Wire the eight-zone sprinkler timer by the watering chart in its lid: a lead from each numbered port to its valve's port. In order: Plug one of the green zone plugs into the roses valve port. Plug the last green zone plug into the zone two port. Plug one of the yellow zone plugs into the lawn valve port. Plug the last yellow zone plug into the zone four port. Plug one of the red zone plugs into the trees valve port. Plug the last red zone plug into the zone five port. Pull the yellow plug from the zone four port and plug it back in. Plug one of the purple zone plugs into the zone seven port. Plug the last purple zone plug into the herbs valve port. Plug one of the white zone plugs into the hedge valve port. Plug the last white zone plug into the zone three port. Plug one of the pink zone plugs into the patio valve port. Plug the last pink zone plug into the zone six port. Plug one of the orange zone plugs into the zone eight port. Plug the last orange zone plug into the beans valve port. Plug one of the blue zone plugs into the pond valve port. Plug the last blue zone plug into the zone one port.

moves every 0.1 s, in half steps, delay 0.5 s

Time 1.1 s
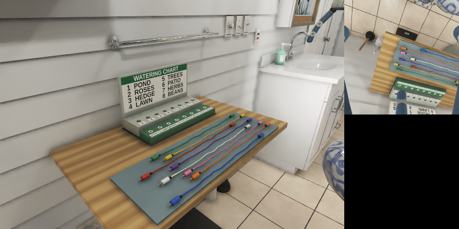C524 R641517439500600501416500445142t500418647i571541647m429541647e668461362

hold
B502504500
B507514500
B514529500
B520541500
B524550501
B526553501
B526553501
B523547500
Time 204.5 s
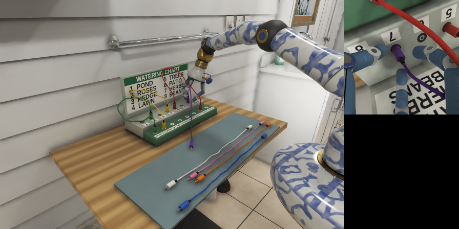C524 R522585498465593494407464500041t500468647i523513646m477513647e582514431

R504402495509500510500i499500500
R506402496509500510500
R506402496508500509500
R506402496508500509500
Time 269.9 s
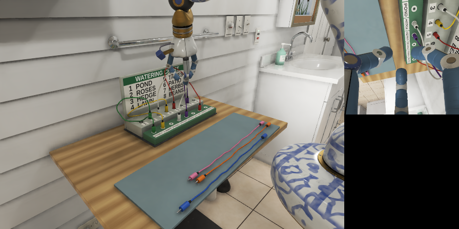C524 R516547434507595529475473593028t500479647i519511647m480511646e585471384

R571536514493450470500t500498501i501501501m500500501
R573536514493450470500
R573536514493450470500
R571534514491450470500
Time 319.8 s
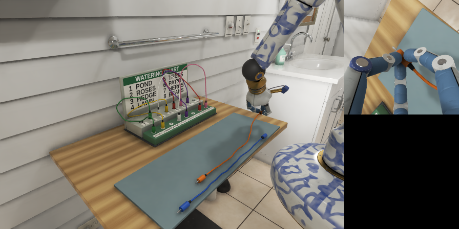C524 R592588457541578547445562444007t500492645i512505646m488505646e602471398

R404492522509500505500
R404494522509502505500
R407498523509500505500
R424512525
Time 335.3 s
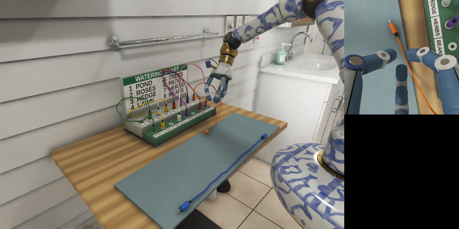C524 R545578459469586460493540591018t500483647i515508647m485509646e610490424

hold
hold
R500500500500500500500
hold
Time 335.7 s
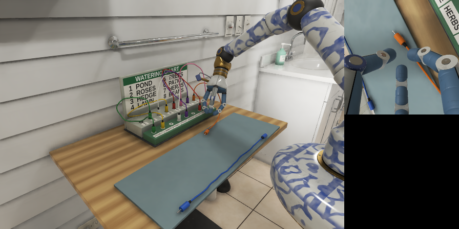C524 R542589454472580446529560575019t500482647i515509646m485509647e603498429

hold
R493514478500502500500
R483528458500504500500
R478534448503504499500
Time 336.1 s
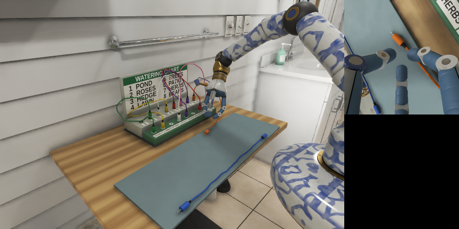C524 R541591453473579445534562571019t500482647i515509646m485509647e601502431

R479534451503504499500
R484532465
R494530481
R498522493
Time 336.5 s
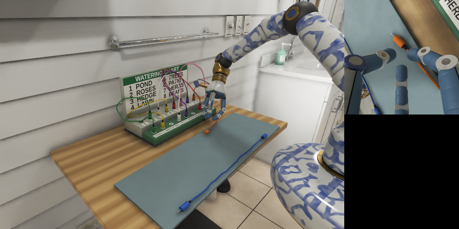C524 R540593451472578444535562570019t500482647i515509646m485509647e601501431

R501512498
hold
R500502500
hold
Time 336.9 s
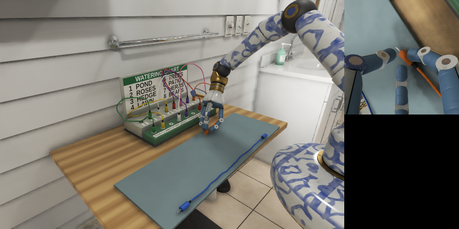C524 R536600442472579446537561570019t500482647i515509646m485509647e599500430

hold
Rt500506500i496499501m504499501
hold
Rt500506500i495499500m505499500
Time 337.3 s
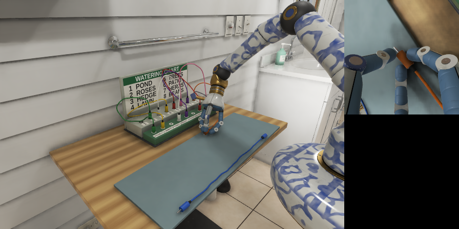C524 R536602442471579446537561570019t500482647i515508646m485508646e599501431

Rt500506500i499501500m502500500
Rt500502499i497500499m504499499
Rt500504497i492497496m508497496
R500486500t500504497
R500456500
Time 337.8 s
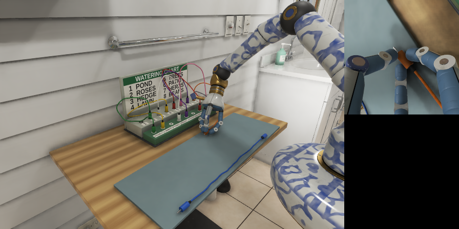C524 R536602442472579446537561570014t500487647i514507647m486507647e598501431

R491436495504504508500t500502499
R472436488511508517500m507498497e531452472
R456454481516512527500t500501500e535454472
R447474476519516532500e533464477
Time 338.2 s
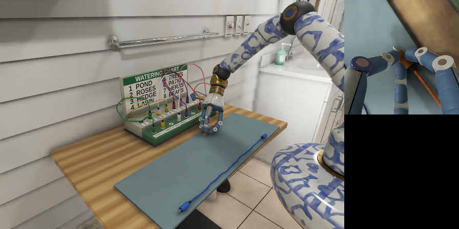C524 R536602442472579446537561570010t500490646i513506647m488506647e598501431

R444490472520516534500e534478486
R441496474522516535500i492498497m508499497e540492499
R441498474521518537500e547508512
R443498474521518537500e555530530
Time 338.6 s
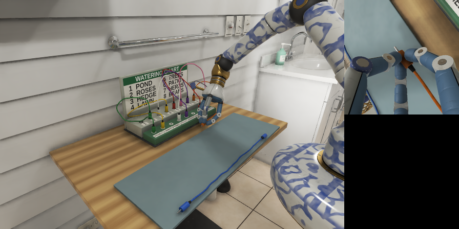C524 R532591440463579451535560572008t500491645i513506647m488505647e602494426

R447508482519516532500
R451522494514512526500
R464526500507508517500
R482516502
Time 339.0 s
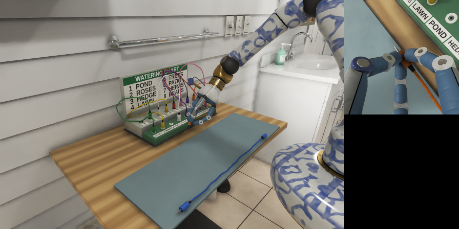C524 R519588435440574468529557577008t500491646i513506647m488506647e609489423

hold
R500500500501500503500m508499497
Ri491499496
Rt500500499
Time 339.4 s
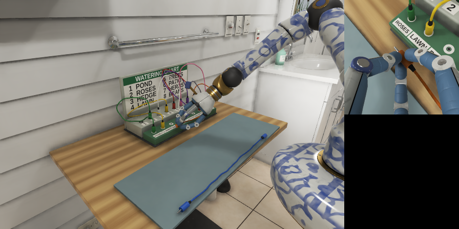C524 R508591432424563483526553581008t500491646i513506647m488506647e618498431

R500500500
hold
Rt500500501
R499500502
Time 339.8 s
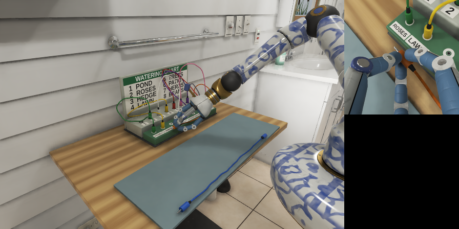C524 R507592433422561484525553581008t500491646i513506647m488506647e619504435

R494506504501496498500i491498496
R490514509503492497500
R487516513503490497500
R487516514503490497500
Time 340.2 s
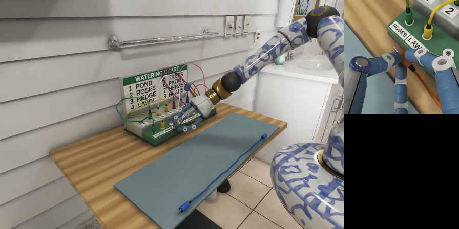C524 R507592433422561484525553581009t500491645i513506647m488506647e620504435

R490512509
R494508506
R497506503
R497506503
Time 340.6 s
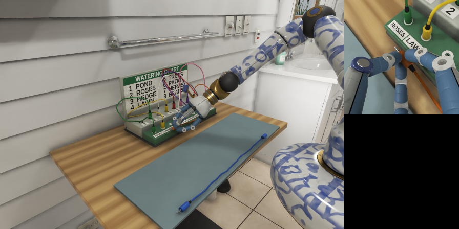C524 R506594434424562482522552582008t500491646i513506647m488506647e617504435

hold
R497504501499498502500i493499497m506500497
R498506506490494509500i498500499m502500499
R497508508480488516500i500501500m499501500
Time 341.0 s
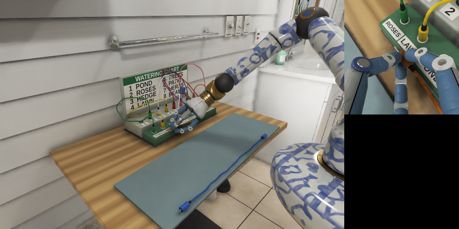C524 R504596436425563480520551584008t500491646i513506647m488506647e612505435

R499510510474484521500t500499500i501501500
R499510510473484523500t500498499i501502500m498503500
R499510510475486523500t500498499i502502500m498503500
R499510508477486524500
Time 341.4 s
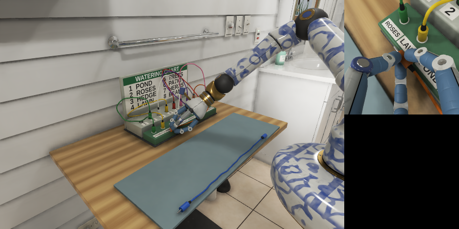C524 R504597436425562478518552584008t500491646i513506647m488505647e612506436

R501506504484492516500i501501500m499501500
Ri499500500
Rm501499500
Rt500503499
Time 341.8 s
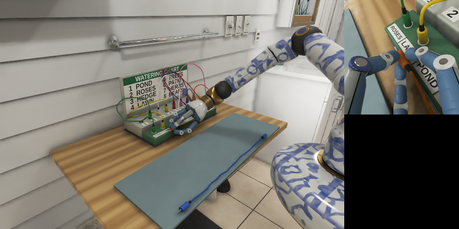C524 R504598437420543458499569573014t500487646i515507647m486507647e616523442

hold
hold
Rt500500499i495498500m505498500
Rt500499500
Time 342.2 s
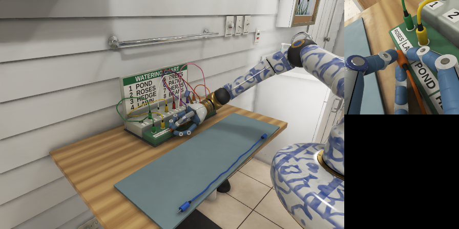C524 R504599438419534453492573568017t500485646i515508647m485508647e616530444

Ri495498500m505498500
Rt500502499i497499498m503499498
Rt500507497i492496495m508497495
Rt500511495i487493492m513494492
R503494497t500511495i486493492m514493492
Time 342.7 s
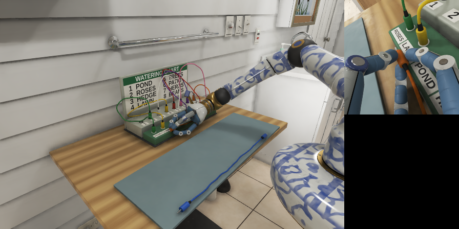C524 R504599438419534453492573568013t500485646i513507647m487506647e616530444

R509484492
R518466491507498498500
R525448494518496496500
R531434502532494494500
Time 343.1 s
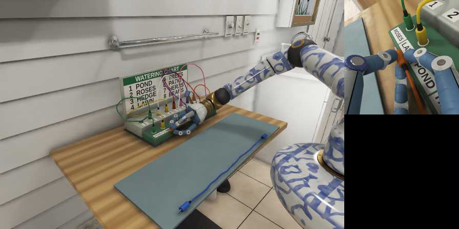C524 R504599438419534453492573568011t500486646i512506646m489505646e616530444

R534430512542492493500
R536428519548488491500
R536428519548486489500
R534428518549486487500
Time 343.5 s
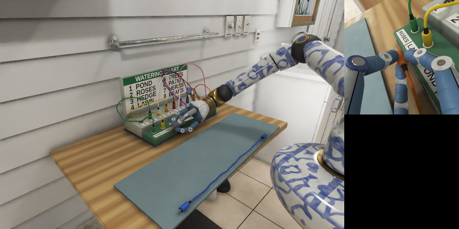C524 R506594437419537454492571570010t500487646i511506646m489505646e619526443

R534428518547486486500
R535428520545484486500
R533430522546482484500
R530432525546480484500
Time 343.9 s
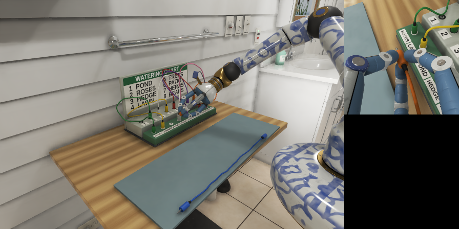C524 R514580440424554463490547588010t500487646i511506646m489505646e622505435

R524434529544478481500
R519438536543478481500
R514440541541478480500
R507444547541478478500
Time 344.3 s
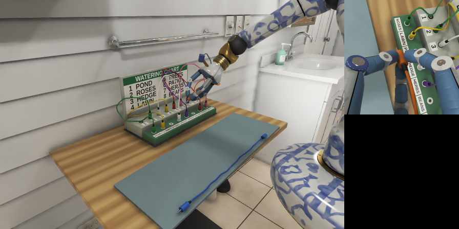C524 R522563445435573479482512598010t500487646i511506646m489505646e621480415

R501448553539476478500i487492492m513492492
R495454559538476475500
R491462564538476475500
R489482564536476474500
